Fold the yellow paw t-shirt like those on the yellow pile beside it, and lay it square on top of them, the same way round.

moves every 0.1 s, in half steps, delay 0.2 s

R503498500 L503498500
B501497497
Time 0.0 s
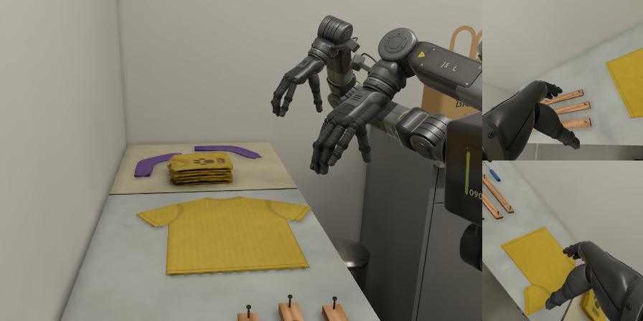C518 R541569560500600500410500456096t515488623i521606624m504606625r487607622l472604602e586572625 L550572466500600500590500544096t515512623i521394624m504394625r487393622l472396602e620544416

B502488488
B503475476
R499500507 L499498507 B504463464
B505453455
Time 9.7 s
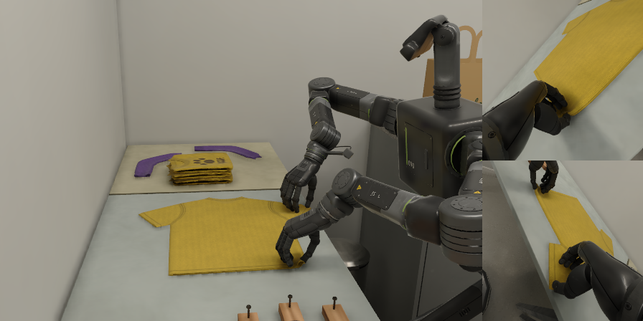C518 R548646581498600499425498434038t515520624i521573626m504573625r488574622l472576609e574578674 L537646505496600500599504485017t516467622i521436624m504434624r488437622l472435609e597590430

R497504497t504535487i500481494m500490497r500496500l500496500 L500506500t500497500i500501500m500501500r500501500l500501500
Rt504530487i500483495m500490498r500497500l500497500 Lt501491498i500504500m500502500
R499500499t502515494r500496500l500496500 L500506500t501485495i500507498m500504499r500503500l500503500
R499500499t501507498i499491498r500495500l500495500 L500504500t501485495i500508498m500505499l500502500
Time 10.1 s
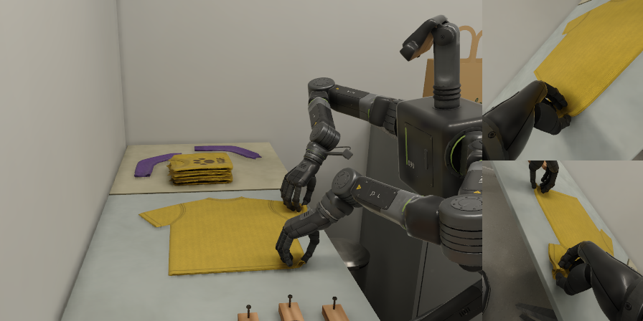C518 R548646581498600499425498434006t517543619i521560623m504567623r488567622l472569609e574578674 L537646505496600499599504485018t515469624i521436625m504435625r488437622l472435609e597590430

R499502499t500503500i499493499m500498500r500495500l500495500 Lt501492498i500505499r500502500l500502500
R500502497t500499502i499494500m500498501r500495500l500495500 Lt501493498i500505499m500503500l500502500
R500504497t500496503i500497500m500500501 L501504499t500495499r500502500l500502500
R499504499t500496502m500500501 Lt500494498m500502499r500502500l500502500
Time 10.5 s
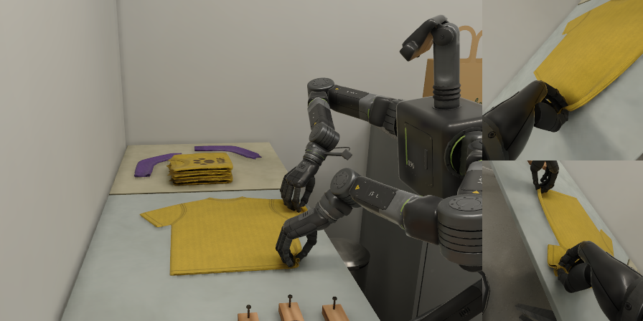C518 R547646581498600499425498434000t516546619i521560624m504562623r488562622l472564609e574578674 L536646505496600499599504485002t516457620i521441624m504440624r488440622l472438609e596590430

R499504499t500495502i500501500m500501501r500501500l500501500 L500506500t500496499m500502500r500503500l500502500
R499504499t499492502i500503501r500503500l500503500 L500504500t500494498i500506499m500502500
R499504499t499491503i500505502r500503500l500504500
R499504499t500493502m500502501r499500500l501500500 L499504499t501488495i499509497m500504499l500501500
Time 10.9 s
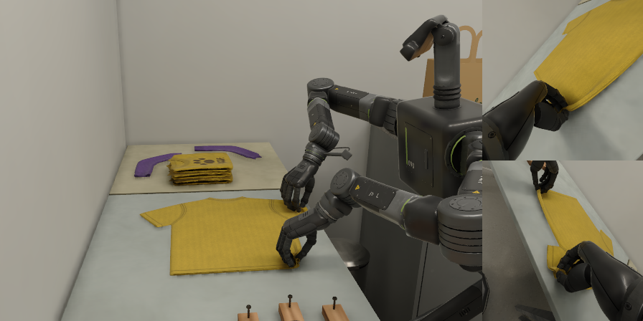C518 R547646580498600499425497434003t516540622i521557624m504561624r488559622l472561609e573578673 L536646505496600499599504485001t517457621i521441624m504441624r488443622l472440609e596590430

R499504499t500502500i500501500m500501500r500496500l501496500 Lt501487495i499509497r500501500l500502500
R499504499t502514496i500494498m500497499 Lt502482492i499512496m500505498
R497504497t503525490i500488496m500494498l500497500 L500506500m500505498r500501500
Rt505531483i499483493m500491497 Lt502478489i499515494m500506498r500501500l501501500
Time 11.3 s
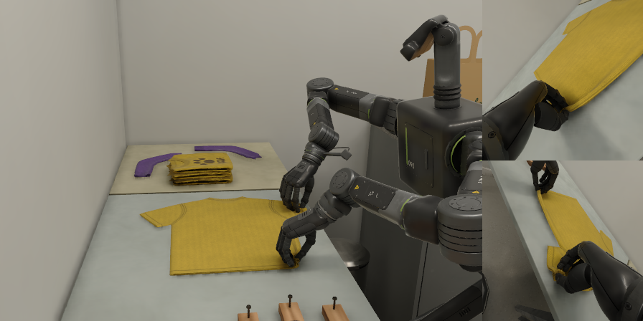C518 R546646580498600499425497434009t515536623i521559625m504562624r487561622l472563609e573578673 L536646505496600499599504485000t516457621i521442624m504443624r488444621l472442609e596590430

R499502499t505529483i499482493m500492497r500499500l500499500 L499504499r500502500
R499504499t505530482i499481492m500492497r500498500l500498500 Lt503473485i499519492m501507497l500501500
R496504499i499480491 L499504499l500501500
R497504497t506531482i499480491m501491497r500497500l500498500 L500506500t505469482i500521491m501509496l500501500
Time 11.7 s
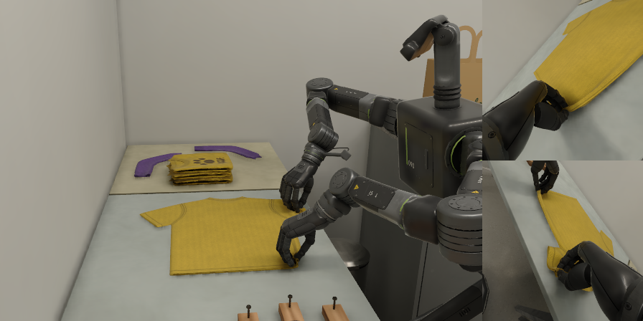C518 R546646579498600499425498434000t515545621i520558624m504557623r488557622l473559609e572578672 L535646505496600500599504485000t516457622i520442625m504444624r488445622l473444609e596590431

Ri500479491l500498500 Lt505468481i502522490l500501500
R499502499 L500504500t505468481i501523490r500501500l500501500
R500504500t507531481i500478490m501490496r500499500
Ri493482491m500489495r500499500l500498500 Lm500509496l500501500
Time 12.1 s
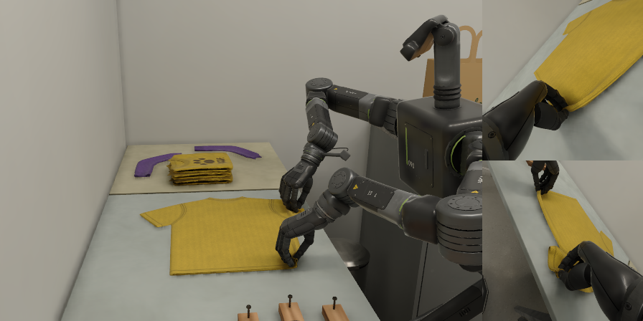C518 R545646579497600499425497434000t513546621i520558625m504557624r488554622l472556609e572578672 L535646505496600499599504485000t516456622i520441625m505444624r488447622l473445609e596590431

L501506499
Ri495481491r500499500 Li501524490m500510496r500501500
Rt507530482i492484493 Lt505468480m500510495
Lt505467480l500501500
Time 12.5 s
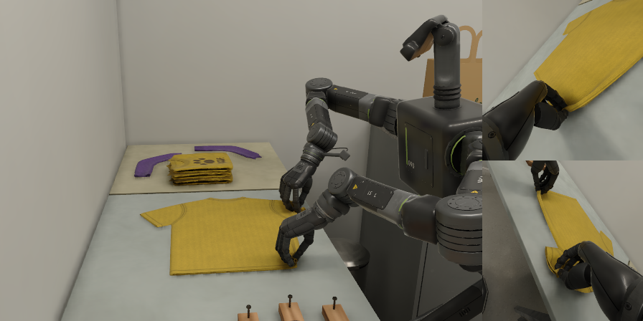C518 R545646578498600499425497434000t514547621i526554624m503558624r488553622l472555609e571578672 L535646505496600499599504485000t515456622i518441625m505445624r488447622l472446609e596590431

Rr500499500 L503506500m501510495r500501500
Rm502487495
Rt507529481l500499500 Lt504467480i497524489
hold
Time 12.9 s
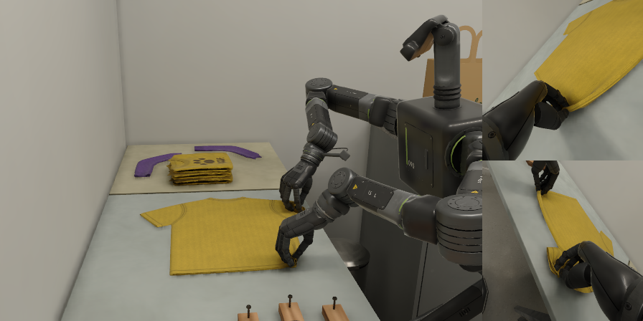C518 R545646578498600499425498434000t513549621i528550623m502558624r488552622l472554609e571578672 L535646505496600499599504485000t517455622i523442625m504445624r488448622l472447609e596590431

Li497524489
Ll500501500
hold
Lm500511495
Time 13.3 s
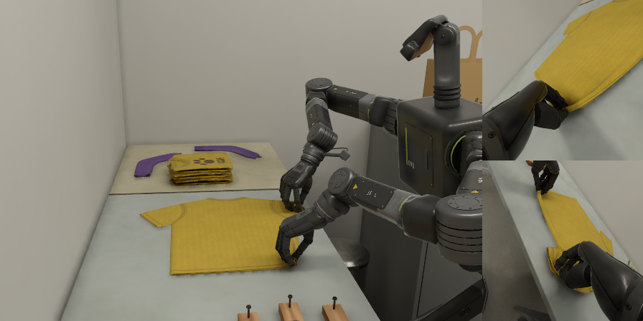C518 R545646579497600499425497434000t513549621i528550623m503559624r488552622l472553609e571578672 L535646506496600500599504485000t516455622i520441626m505445624r488449622l472447609e596590431

R500502500 Lr500501500
R500490500501504499500 L503502500500498497500
R499474499501510496500 L501496501500494494500t504467480i497525489
R496462499501514496500 L500490500500494494500
R493458499501514496500 L497484500501494496500
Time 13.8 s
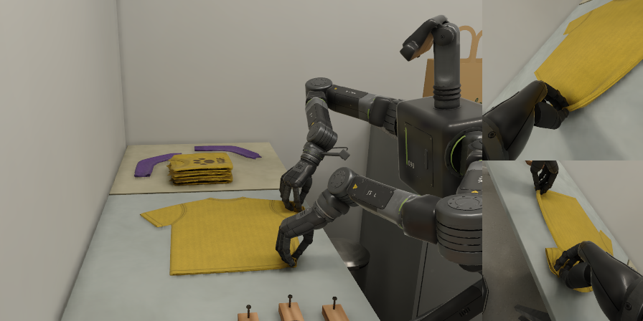C518 R545645579498600500424498435000t513549620i527550623m503559625r488552622l472553609e571578672 L535646505496600500599503486000t517455622i523441626m504445625r488450622l472448609e596590431

R490458499501514496500 L497482500501492496500i498526488
R486458497501514496500 L497480500501492496500
R480460498501514496500 L496482499500492494500
R477460498500514497500 L493484499500494494500
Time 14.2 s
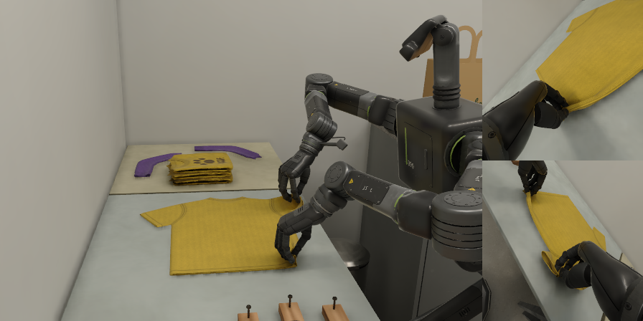C518 R543637578502600500418501443000t513550620i527549623m503560625r488552622l472553609e570573670 L534643505500600500600500492000t516455622i521441626m504446625r488450622l472448609e594588432

R474462498500514497500 L490486499500494497500
R473466496501516496500e490472482 L490484499500494497500
R470468496503516497500 L490484499500492497500
R466468495503514497500 L490486499501492496500
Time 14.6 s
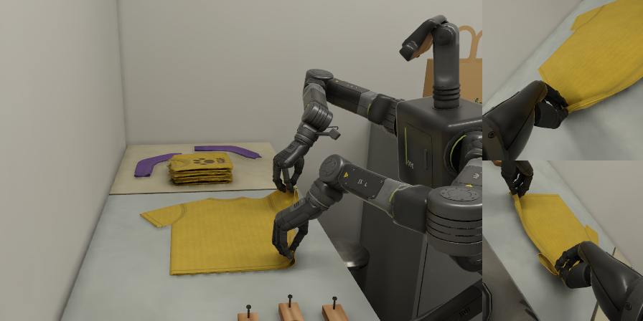C518 R538630578504600500413504451000t513550620i527549623m503560625r488552622l472553609e569569668 L532640505503600500600497496000t516455622i521441626m504446625r488450622l472448609e592587433

R466472495501514496500t508528482 L489490497500492494500
R463472495501514496500 L487488499498494496500
R460476495501514499500r500499500 L487488499500494497500
R459480497501514499500 L487490499500494497500
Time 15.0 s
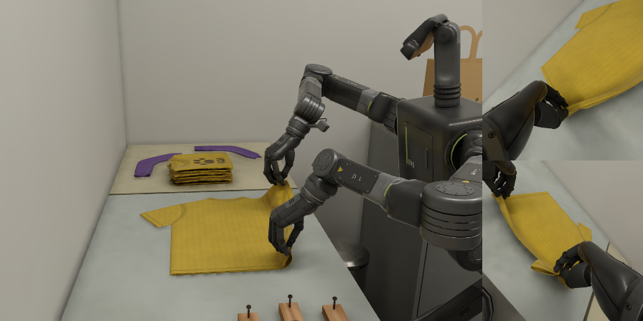C518 R531624577507600501408507461000t513551620i526548623m503560626r488552622l472553609e567565664 L530638505506600501600494501000t516455622i521441626m504446625r488450622l472448609e590585434

R459482494501514496500 L486490497500492497500
R457486495501514496500m502484493e485484472 L486492497498492496500
R457490495503514497500e482488469 L486492497500492494500
R457490495501514499500e484490471 L484494499500494494500
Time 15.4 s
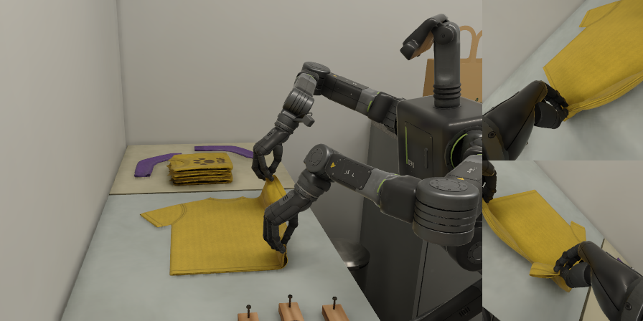C518 R524621576509600501405509469000t513552619i526548623m503561626r488551622l472553609e564562660 L527636504508600501600492505000t516455622i521441626m504446625r488450622l472448609e588584436

R470492496501510499500e488494480
Re493502490 L497498500500498500500
hold
hold
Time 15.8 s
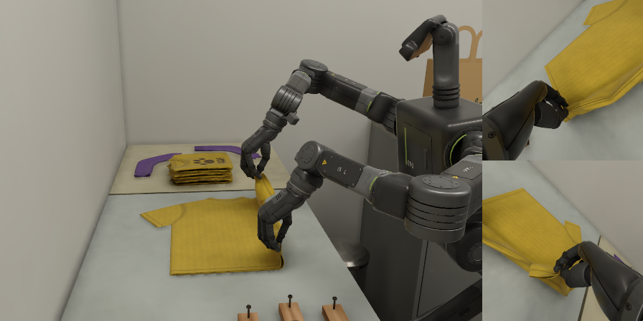C518 R515619575512599502403512478000t513552619i526548623m504561626r488551622l472553609e561560655 L524635504512599501599488509000t516455622i521441626m504446625r488450622l472448609e586583438

hold
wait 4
R484492499500508500500 L493494499499498499500
R467488496501512499500 L486488497499494499500
R457492495501514496500 L483490498500494497500
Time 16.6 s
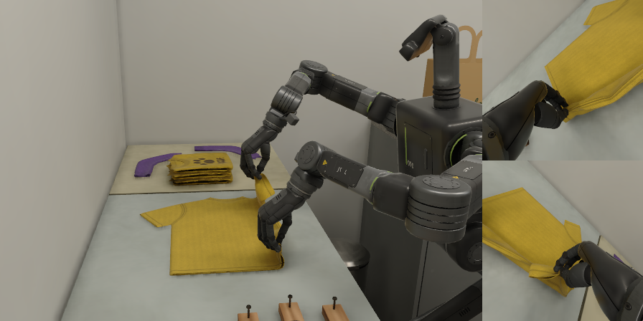C518 R515619575512599502403512478000t513552619i526548623m504561626r488551622l472553609e561561655 L524635504511599502599489510000t516455622i521441626m504446625r488450622l472448609e586584438

R457502495501514496500 L483496498500494497500
R459508494503516497500 L484500499498494496500
R460510495503516497500e484496462 L484500499498492496500
R460512495503514497500e482498464 L487502499498492496500
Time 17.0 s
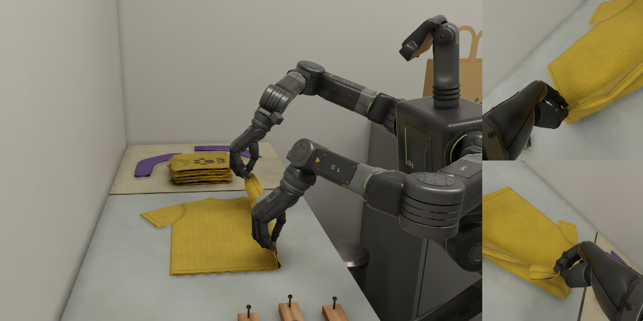C518 R507618574515599501402515488000t513552619i526548623m504561626r488551622l472553609e558561650 L520634503513599501598487514000t516455622i521441626m504446625r488450622l472448609e584583440

R463514495503514497500 L487504499500492497500e488496513
R466520495503514497500 L487506499500494497500
R466520498504514498500 L487504499500494497500
R469526498504514498500 L490508499498494496500
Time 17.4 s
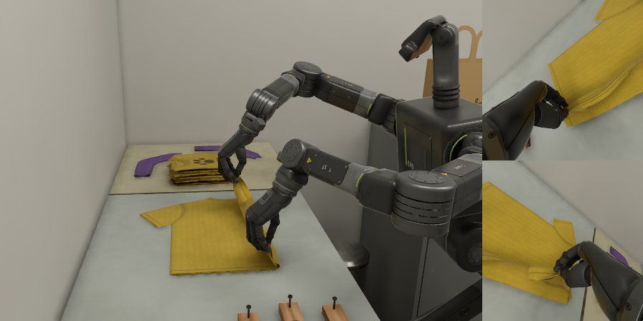C518 R499622573518598502402518499000t513552619i526548623m504561626r488551622l472553609e554561643 L517635503516599502597484520000t516455622i521441626m504446625r488450622l472448609e581583442

R470526496503514497500 L490508499498492496500
R474528498503514497500 L492508500498492496500
R479530499503514497500 L493510499498492496500
R482532499504514498500 L494510500498494496500
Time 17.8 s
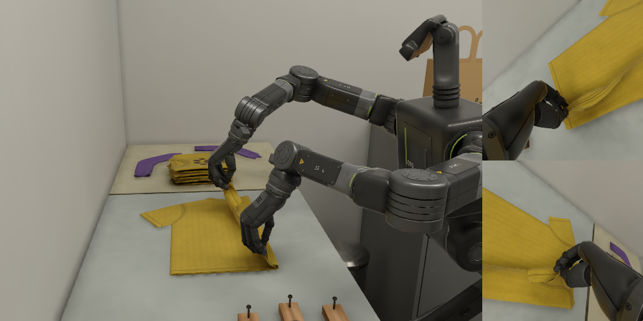C518 R492627572520598502402520508000t513552619i526548623m504561626r488551622l472553609e551563636 L515637503519598502595481524000t516455622i521441626m504446625r488450622l472448609e579583445

R483534498503514497500 L496510499498494496500
R486534497503516497500 L497512500498494496500
R490536499503516497500 L497514500498492496500
R494536500504514498500 L497514500498492496500
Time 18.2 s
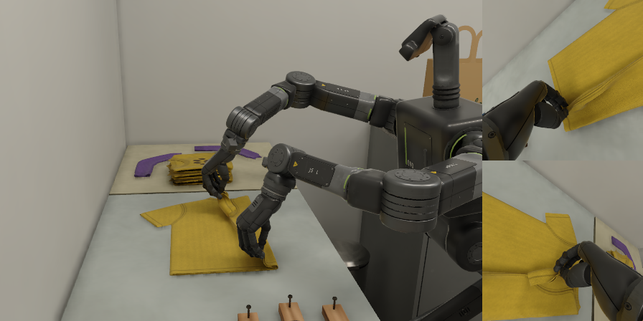C518 R488634572522597502404522518000t513552619i526548623m504561626r488551622l472553609e548567631 L514640503522598502593478529000t516455622i521441626m504446625r488450622l472448609e577584447

R497536500506512497500 L499512501498494496500
R499522501504508498500
R501508501
hold
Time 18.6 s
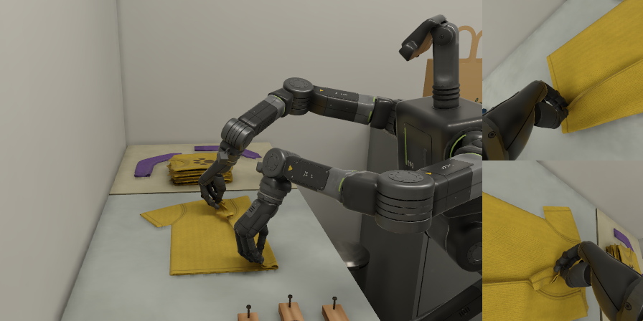C518 R487641572524597503407523527000t513552619i526548623m504561626r488551622l472553609e546571626 L513642502525597502591476533000t516455622i521441626m504446625r488450622l472448609e575585449

hold
hold
R503490500499500499500 L501498499501500499500
R507484501498500496500
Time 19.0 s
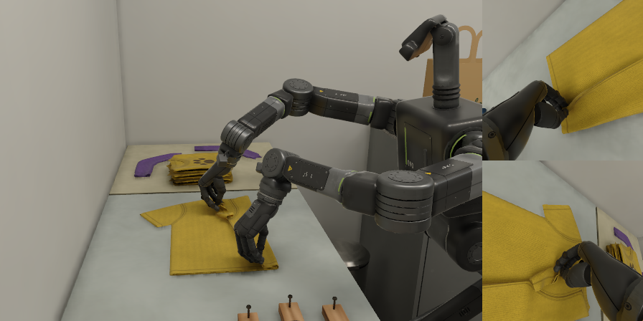C518 R487642572525597503407523529000t513552619i526548623m504561626r488551622l472553609e546572625 L513643503525597502591476533000t516455622i521441626m504445625r488450622l472448609e575585449

R511478503500500494500 L501498501501498496500
R514480503501500493500 L501498501500498494500
R514484503501500493500 L501498501501500493500
R513490501500500492500 L500498500501500493500
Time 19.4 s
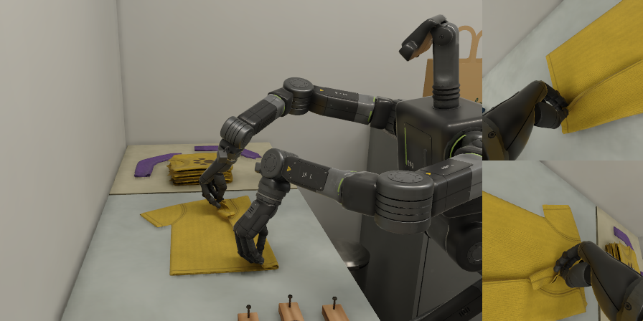C518 R488639572527596503408525529000t513552619i526548623m504561626r488551622l472553609e546571625 L513643503527596503590473533000t516455622i521441626m504445625r488450622l472448609e575585449

R513496501501500490500e498496490 L501498501501500493500
R513504501501500490500 L501498501500500494500
R511508503500500492500 L501496501501500496500
R509508503501500493500 L501496501500500497500
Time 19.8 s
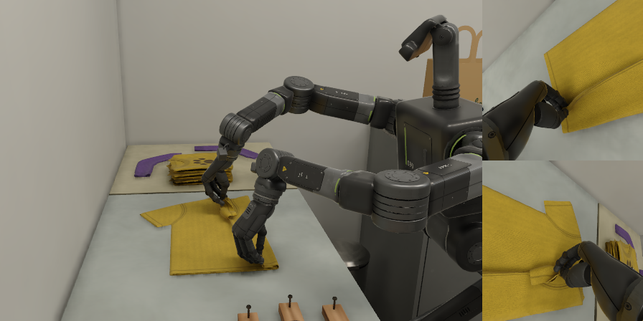C518 R491638572533594504409531529000t513552619i526548623m504561626r488551622l472553609e547570625 L513643503532595504589469533000t516455622i521441626m504445625r488450622l472448609e574585450

R506504503501500496500
hold
hold
R507488501497496503500
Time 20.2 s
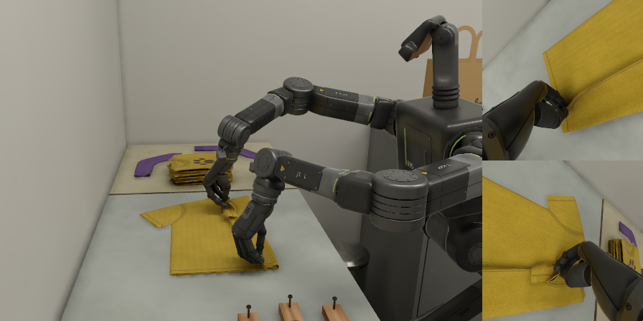C518 R492640572537593504411535529000t513552619i526548623m504561626r488551622l472553609e546571624 L513643503534594504588467533000t516455622i521441626m504445625r488450622l472448609e574585451

R511478503496492507500
R516466504495488509500
R521462504493486510500
R526460502493484513500
R528458505493482513500
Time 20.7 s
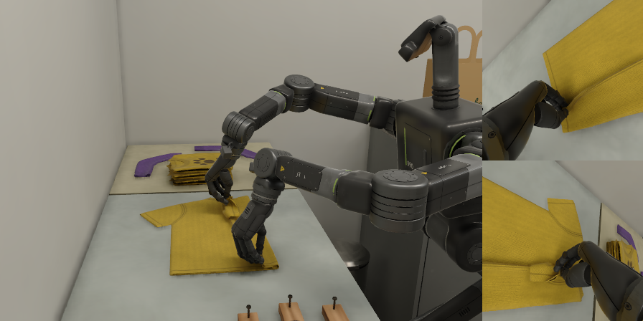C518 R493636573534594504408532524000t513552619i526548623m504561626r488551622l472553609e547569628 L513643503534594504588467533000t516455622i521441626m504445625r488450622l472448609e574585451

R531460505495482511500
R534462505495484509500e521476539
R538466503496486507500
R540468505496488507500
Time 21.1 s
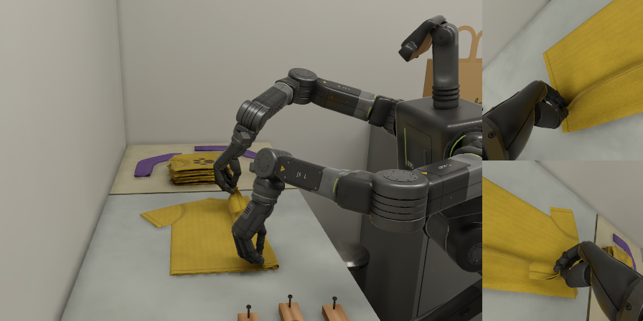C518 R498629573525597503404525511000t513552619i526548623m504561626r488551622l472553609e551565637 L513643503534594504588467533000t516455622i521441626m504445625r488450622l472448609e574585451

R540474505497490506500t507525483
R538476506497492506500
R534480505497492503500
R526486502497494503500
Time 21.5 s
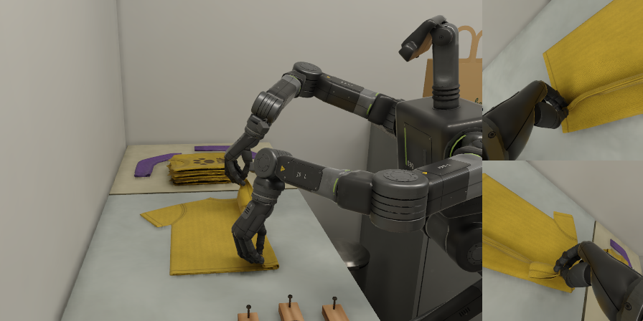C518 R505623574520598502402520503000t513553619i526548623m504561626r488551622l472553609e555561644 L513643503534594504588467533000t516455622i521441626m504445625r488450622l472448609e574585451

R503494500500500500500
R480502498501506496500
R467510496504510493500 L501498499
R466516495504510493500
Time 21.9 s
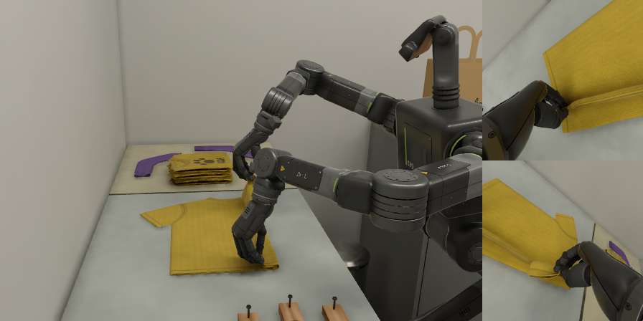C518 R510620575517598502402517499000t513553619i526548623m504561626r488551622l472553609e557560647 L513643503534594504588467533000t516455622i521441626m504445625r488450622l472448609e574585451

R466518495503512494500
R467520496503512494500e484510468
R472522498504512496500e485506466
R474524498504510496500 Le499494501
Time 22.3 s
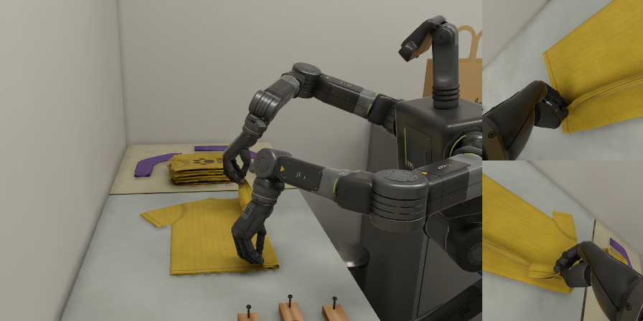C518 R503623574523597502403522506000t513553619i526548623m504561626r488551622l472553609e553562642 L513643503534594504588467533000t516455622i521441626m504445625r488450622l472448609e574585451

R476528496504510496500
R477528498504510496500
R482532499504510496500 L501498501501500499500
R484532499503512494500 L501498501
